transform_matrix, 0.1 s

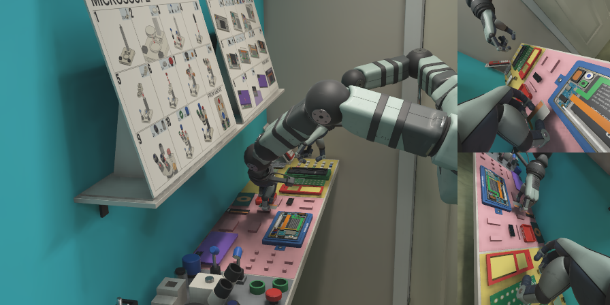R 472 -275 86, 0 0 -100, 81 58 0, 18, tips 13 18 91, 14 61 91, 5 36 62, -8 34 55. L 551 -54 27, 10 -3 -99, -1 100 -3, 12, tips 14 -22 90, 15 -56 92, 5 -37 56, -8 -34 50. Base. Camera 210 1266 591, 31 -91 -28, -95 -31 -5
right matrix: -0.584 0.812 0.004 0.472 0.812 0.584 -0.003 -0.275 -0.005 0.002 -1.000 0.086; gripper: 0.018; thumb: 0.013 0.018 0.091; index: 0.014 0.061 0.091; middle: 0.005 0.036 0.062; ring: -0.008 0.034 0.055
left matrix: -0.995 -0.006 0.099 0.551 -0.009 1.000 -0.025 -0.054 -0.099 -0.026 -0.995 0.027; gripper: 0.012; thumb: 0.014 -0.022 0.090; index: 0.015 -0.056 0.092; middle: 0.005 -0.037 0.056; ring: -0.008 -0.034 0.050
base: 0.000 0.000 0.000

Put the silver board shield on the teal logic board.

right thumb: 0.013 0.018 0.090; index: 0.014 0.062 0.092; ring: -0.008 0.034 0.054
left matrix: -0.997 -0.007 0.074 0.521 -0.008 1.000 -0.020 -0.010 -0.074 -0.021 -0.997 0.036; gripper: 0.000; thumb: 0.015 -0.025 0.089; index: 0.015 -0.051 0.091; middle: 0.005 -0.037 0.055; ring: -0.009 -0.035 0.049
